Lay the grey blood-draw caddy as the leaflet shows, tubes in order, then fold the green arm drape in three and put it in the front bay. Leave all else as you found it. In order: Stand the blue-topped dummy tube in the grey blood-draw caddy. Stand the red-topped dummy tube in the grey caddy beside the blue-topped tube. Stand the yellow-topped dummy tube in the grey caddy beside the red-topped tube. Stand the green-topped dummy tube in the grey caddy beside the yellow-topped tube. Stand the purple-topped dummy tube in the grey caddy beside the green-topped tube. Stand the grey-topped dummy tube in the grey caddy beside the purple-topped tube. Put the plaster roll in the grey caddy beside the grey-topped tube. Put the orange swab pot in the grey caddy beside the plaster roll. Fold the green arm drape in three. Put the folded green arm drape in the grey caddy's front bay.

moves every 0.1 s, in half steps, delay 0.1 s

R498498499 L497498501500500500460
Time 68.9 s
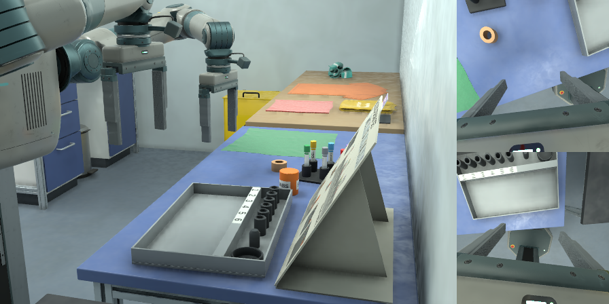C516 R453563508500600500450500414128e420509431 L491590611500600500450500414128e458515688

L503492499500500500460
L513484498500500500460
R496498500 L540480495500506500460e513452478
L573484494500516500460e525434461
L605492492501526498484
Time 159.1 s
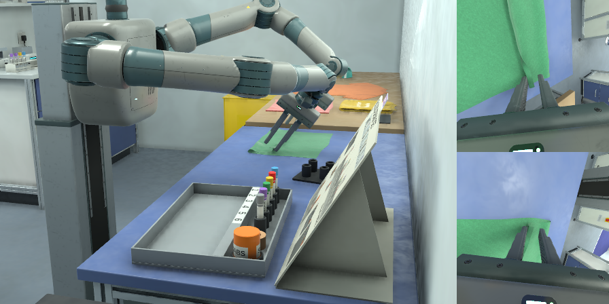C516 R531612666446582519423443528038e511546590 L555612735446582519423443528038e531509760

R509492493499500495500 L509492496499500495500
R517494491496500491500 L517494491497500489500
R528494488495500485500 L526494487495500485500
R534494485493500480500 L534494485493502480500
R543494481492500474500 L543492481491502476500
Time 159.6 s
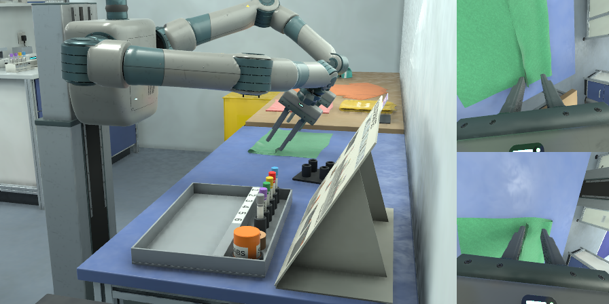C516 R534611665450585518420447528038e511543590 L558611734450585518420447528038e531508761

R548494477489500471500 L550492478489500471500
R555492474488500465500 L557492473488500465500
R558492472486502461500 L564490470487500460500
R561490471485502459500 L567492470485500459500
R562492469485500459500e496454491 L567490470485500459500
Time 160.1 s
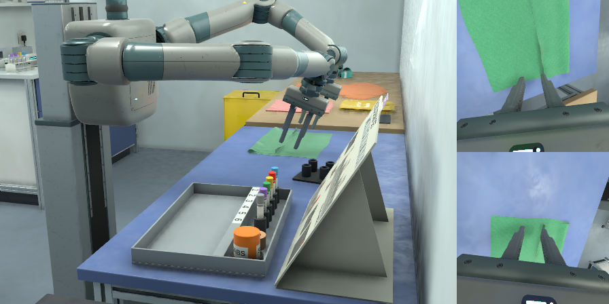C516 R546610661471595511410469532038e511535588 L570610729471595511411469532038e528505764

R559494470486500461500e498460496 L562494469484500460500
R557500471488500465500e498470496 L557500471486500464500
R546518476492500474500 L549518476491500476500
R539534481 L539534481496500486500
R524542486 L523542488499500495500
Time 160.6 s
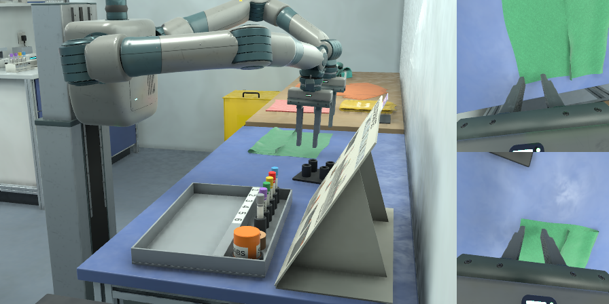C516 R559610655498600501406498534038e510527586 L584610723498600501406497534038e525504768

R511540493 L510538494
R501524498 L501524498
hold
hold
L496502500
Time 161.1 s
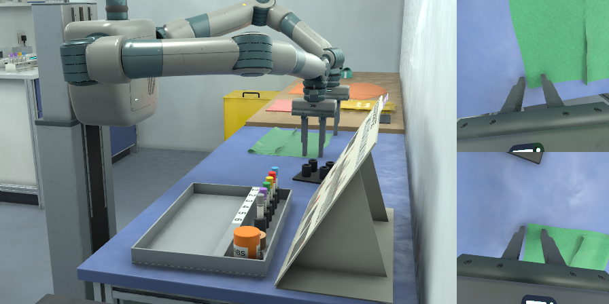C516 R562617653500600500406500534038e511532587 L587617722500600500406500534038e528507766

hold
R497500498498500499462 L496502500500500500462
hold
R496500500 L495502501
R496500500 L493502500
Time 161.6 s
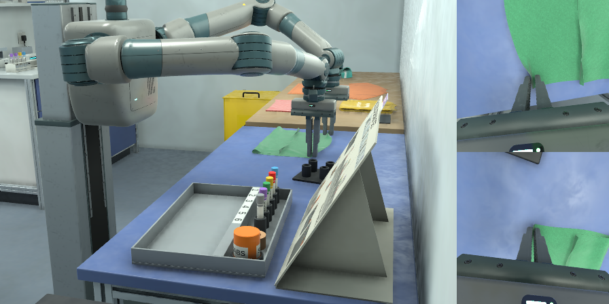C516 R562617653500600500406500534002e511532588 L587617721500600500406500534002e528507766

R493500500 L492502502
R493500500 L492502502
R493500500 L492502502
R493500500 L492502502
R493498500 L492500502
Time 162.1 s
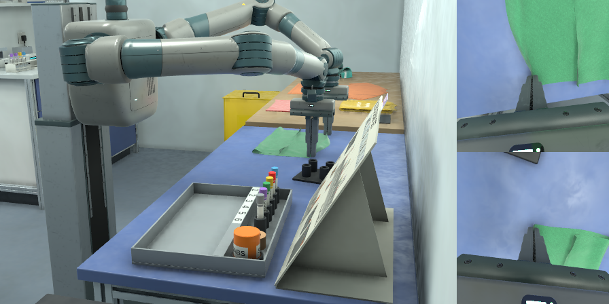C516 R562617654500600500406501534002e511531587 L587617722500600500406500534002e527507766

R493488500 L492490502
R493476500 L489478503
R490462501 L487462502
R486454501 L485452503
R487464502 L490462501
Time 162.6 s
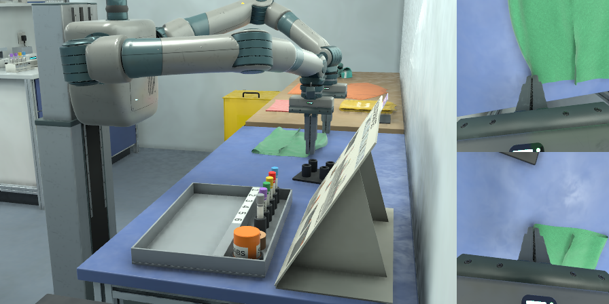C516 R560614654500600500406501534002e510529587 L585615722500600500406500534002e525505768

L493480500
hold
hold
L498498499
hold
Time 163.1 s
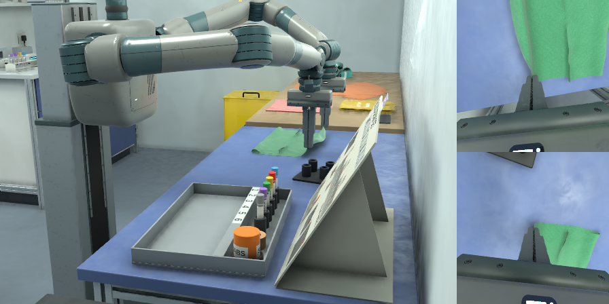C516 R559610654500600500406500534002e510527586 L584610723500600500406500534002e524503769

R496496500 L496496500
R490490501500500496500 L490490501499500495500
R481484505498500492500 L483484506496500491500
R466472510494500483500 L467470513494500483500
R451464516491500476500 L450462517493500477500
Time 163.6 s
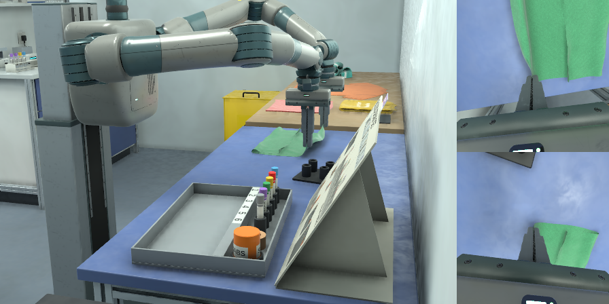C516 R558609655502600499406503534002e510525585 L583609723502600499406502534002e522502772

R439464520490500473500 L438462522490500473500
R434472522488500472500 L433472523488500472500
R431488522490500473500 L434488522488500472500
R434500522490500473500 L435502520490500473500
R439512520490500473500 L438512519490500473500
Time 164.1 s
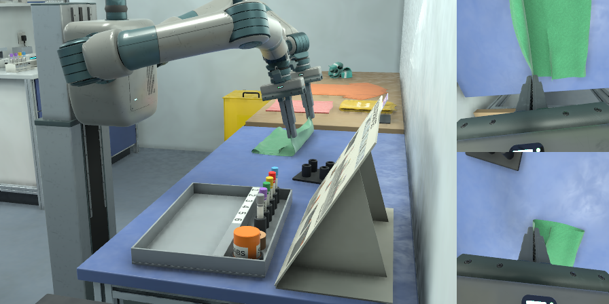C516 R546603659522597492409524533002e508513586 L571603728522597492409523533002e504502791

R440520518489500475500 L440518518490500473500
R442522519489500475500 L442522519490500473500
R442522519491500476500 L443522518491500476500
R448522518493500477500 L447522515493500477500
R452520514492500479500 L452520511493500480500e401676546
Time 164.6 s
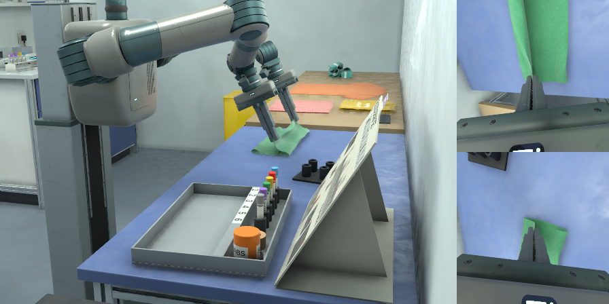C516 R533607664541590485415544530002e508509597 L558607732541590485415544530002e484523810

R458518512492500482500 L459516511493500480500e399670529
R463514511493500484500e501516554 L463512511494500483500e407642513
R473508507495500488500e502520536 L472510512e430598505
L484504507499500495500e461554500
R493500500 L495500501499500497500e484520500
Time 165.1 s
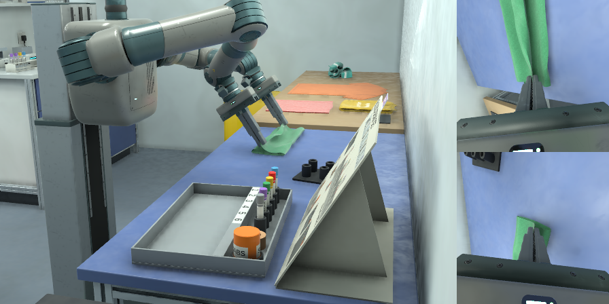C516 R525611667553583481422556528002e508512609 L549611735553583481422556528002e464557816

R498500499501500498500 L498498499
hold
hold
hold
hold
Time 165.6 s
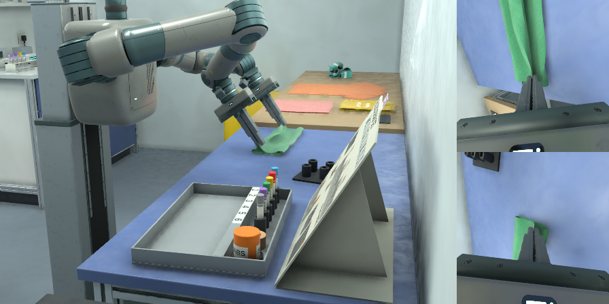C516 R524612667554582481423558528002e508513610 L549612735554582480423557528002e462559816

R496490500500500500540 L496490500500500500540
R496484500500500500540 L496482500500500500540
R493478500500500500536 L493478500501500498540
R493478500 L493478500500500500514
R487484502502500504500 L487484502502500504500
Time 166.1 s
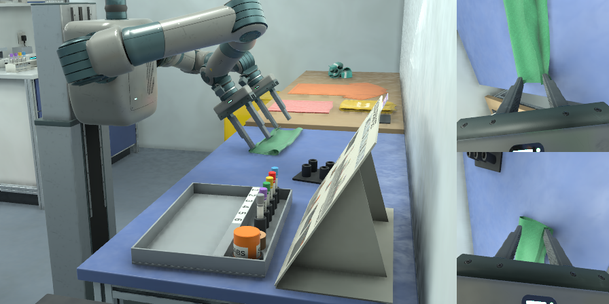C516 R523609667554582481423557528052e508511610 L548609736554582480423557528051e461559816

R481490505504500509500 L481488505504500509500
R472494509505500515500 L472492509506500513500
R466494510506500517500 L466492510508500518500
R463490511507502523500 L463488511509500524500
R469482510512500528500 L469482510511500529500
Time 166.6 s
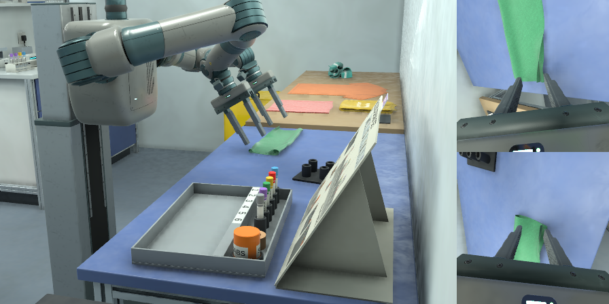C516 R518607669545588484417548530052e508511607 L543607738544588484417547530051e463556817

R483478506512500535500 L483478502513500533500
R499480502514500539500 L498478496514500539500
R517492503515500541500 L512490488515500541500e617324455
R526506506518500541500 L519504483515500541500e623330433
R526518506516500540500 L518518481514500539500e620362418
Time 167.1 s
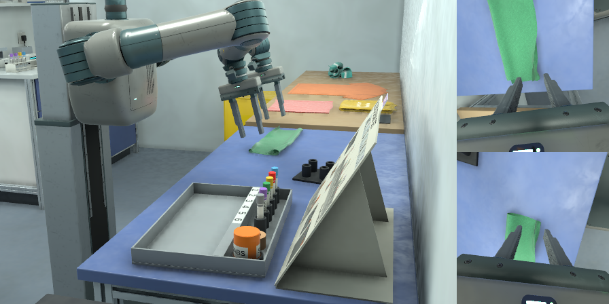C516 R518604670521598492408522533052e509513596 L542604737521598493408522533051e478532814

R522528506515500534500 L516526481514500536500
R518540506509500524500 L511540485509500524500
R513550505505500512500 L509550489505500512500
R508550502 L504550493
R502542501 L501540498
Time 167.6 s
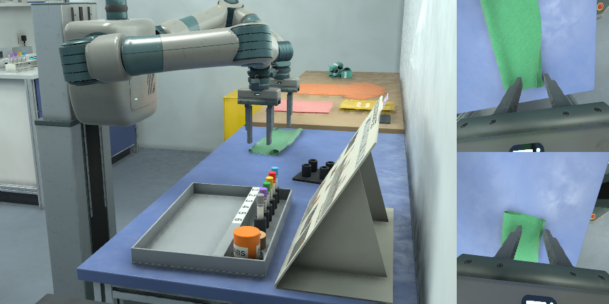C516 R523613672500600500406500534052e510526590 L546613734500600500406500534051e500511798

R498526499 L499524497
hold
hold
hold
hold
L497500501
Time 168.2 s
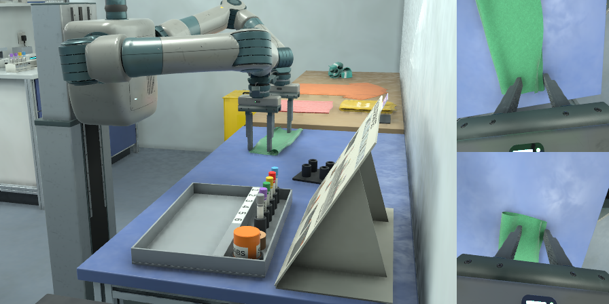C516 R523617672501600500406501534052e511530590 L546617734501600500406500534051e502512797

R499500497502500501490 L497500501499500502490
R501500498502500501490 L498500499499500502490
R501500498500500500490 L501500498500500500490
R501500498500500500490 L501500498502500501490
R501500498500500500490 L501500498502500501490
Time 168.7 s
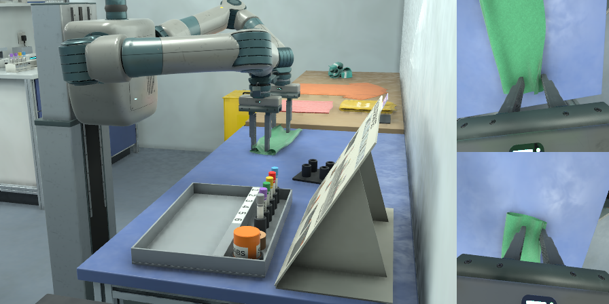C516 R523617672501600500406501534032e511530590 L546617734501600500406501534032e502512797

R502500497500500500490 L501500498502500501490
R502500497500500500490 L501500498500500500490
R502500497500500500490 L501500498500500500490
R501498498500500500493 L501498498500500500490
R501488498500500500494 L501490498500500500493
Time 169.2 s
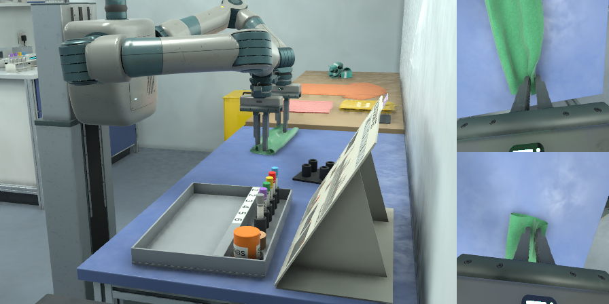C516 R524617672501600500406501534004e511530590 L547617733500600500406500534013e503512796

R504476498 L504476498500500500494
R506462497500500500495 L506462497500500500495
R507454495 L507454495
R503466495 L505464496
R502482497
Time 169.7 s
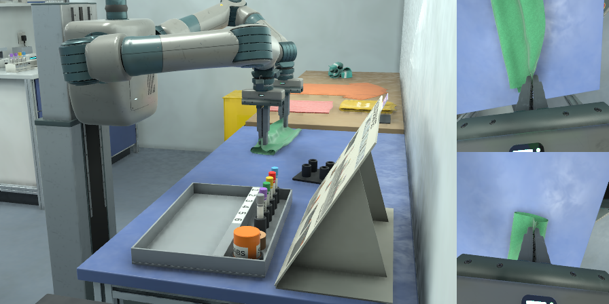C516 R526611671500600500406500534003e511527589 L549611733500600500406500534003e503509796

hold
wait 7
L497498501
hold
hold
hold
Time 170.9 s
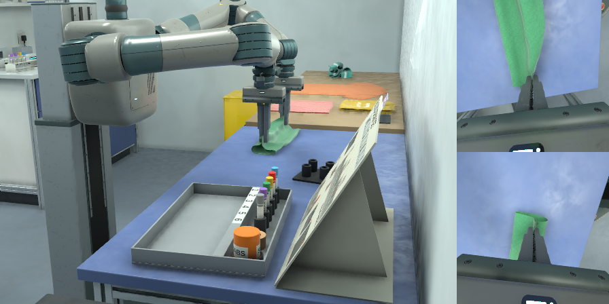C516 R526610671500600500406500534003e510525589 L549610733500600500406500534003e502509796

R498486496 L497486498
R498472496 L498472496e496500502
R499446495 L499448495500498500500
R500426493500498500500 L500424493
R502400489500496500500 L502398489500496500500
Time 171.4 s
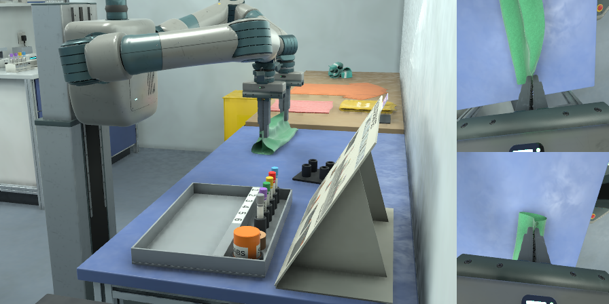C516 R526604670500600500406500534003e510523588 L549604733500600500406500534003e501508796

R503380488 L501380487
R504368486500496500500e483424490 L503368483500496500500
R508368479500496500500e480426486 L506366478500496500500e493444480
R519382456500496500500e479438469 L516380454502496501500e516436456
R533404429500496500500 L527402426502496501500e536428431
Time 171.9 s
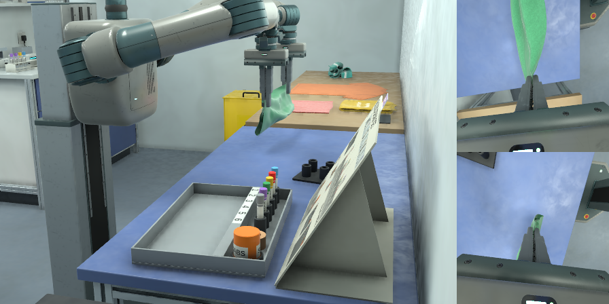C516 R528578667501600500405501531003e507508585 L550578729500600500405500531003e497498795

R546434402500496500500 L537434397502496501500
R556460385500494500500 L544460382500494500500
R559480379 L545480380
R559490379499496502500 L543490384498496499500
R556496380498496499500 L541496390498496499500
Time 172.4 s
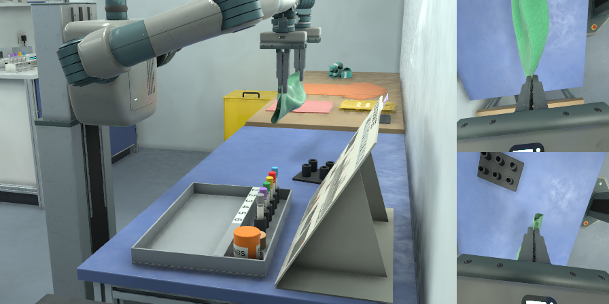C516 R540566645500600501404500528003e502503570 L560566707499600501404499528003e508483775

R557498383498496499500 L539498393498496499500
R551498393498496499500 L536500403
R542498409 L530498418498496499500
R530498434 L521498440
R519498456498498499500 L512498460
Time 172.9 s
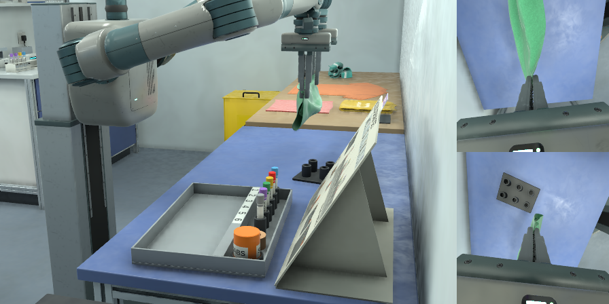C516 R552566622500600500403500525003e498507557 L568567686499600501403499525003e520479754

R509498477 L505498480
L501498491
hold
hold
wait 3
B499496500
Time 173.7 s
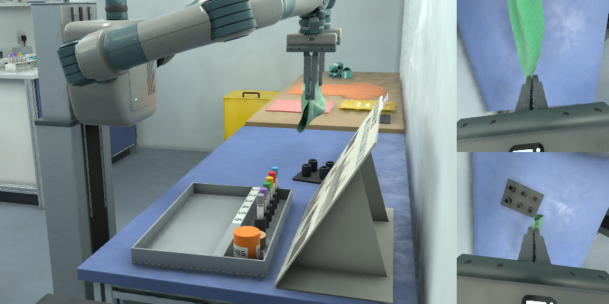C516 R554566618500600499403500524003e497507555 L570567682499600500403499525003e522479749

B498490500
R496498495 L495496497501500498500 B497482500
R495498493503500499500 B495475500
B493468500
B492462500
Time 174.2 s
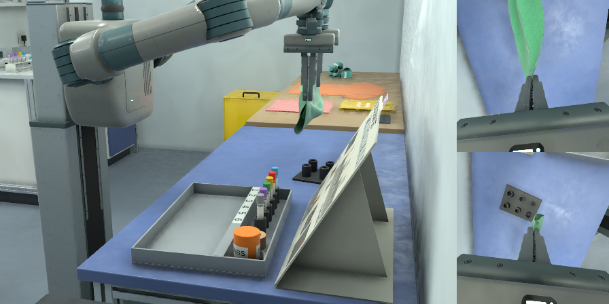C516 R550566610500600500403500524003e492508544 L566567674500600500403500525003e516478739

B491456500
B490450500
B490446499
B489442499
B487438499
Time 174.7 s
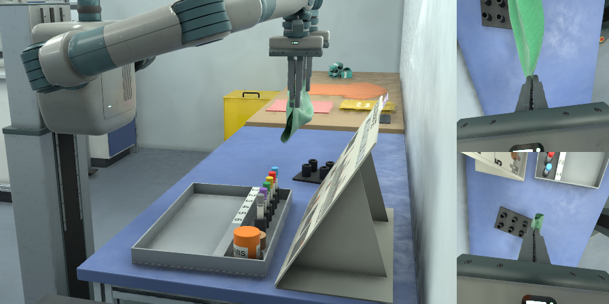C516 R539566589500600500403500524003e482508525 L555567653500600500403500525003e506478720

B487434500
B487432500
B486431500
B485430499
B486430499
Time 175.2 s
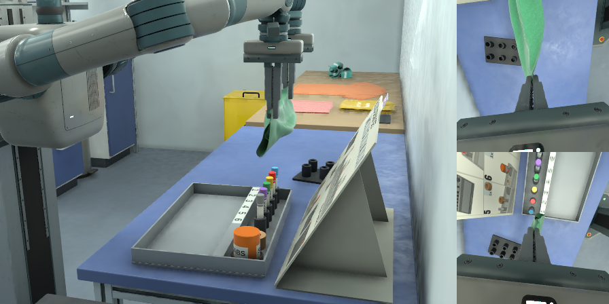C516 R521566556500600500403500525003e464508493 L537566620500600500403500525003e489478688

B487431500
B487433500
B487435499
B487438499
B488442500
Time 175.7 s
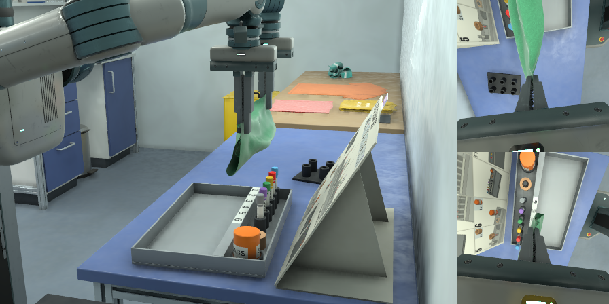C516 R503566522500600500403500525003e446508459 L520567586500600500403500525003e472479654

B489446500
B491451499
B492457499
B493463500
B493469500
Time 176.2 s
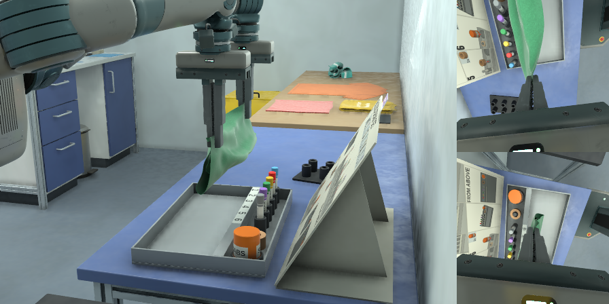C516 R489566495500600500403500525003e433508433 L506566559500600501403500525003e458479628

B495476500
B497483500
B498491500
hold
hold
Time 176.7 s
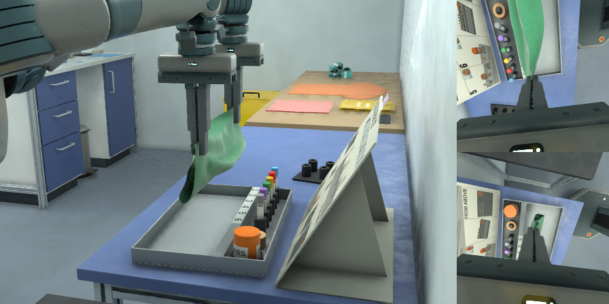C516 R484566485500600501403500525003e427508422 L500566549500600501403500525003e452479617

hold
hold
hold
R497512498 L497510498e513520501
R497530498 L497528498e522538506
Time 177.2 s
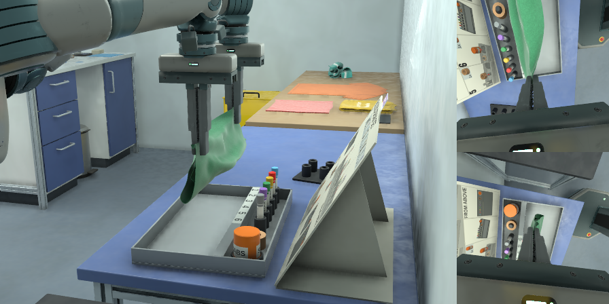C516 R484566486500600500403500525003e427508422 L500566550500600500403500525003e452479617

R498558499 L498558499e527548505
R499578497 L498580496
R498594496 L498594496
R496600495 L496598495
R496602495 L492600498
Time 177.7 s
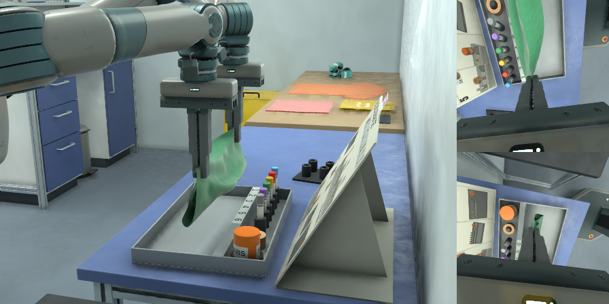C516 R484579485500600500403500525003e428515421 L500580549500600500403500525003e457487618

R491600499499498497500 L489598498499498497500
R480584502499498490500 L480582502496498491500
R469564505496498484500 L468564507494498483500
R458544508495500476500 L457544510493500477500
R453532509494500475500 L452532511494500475500
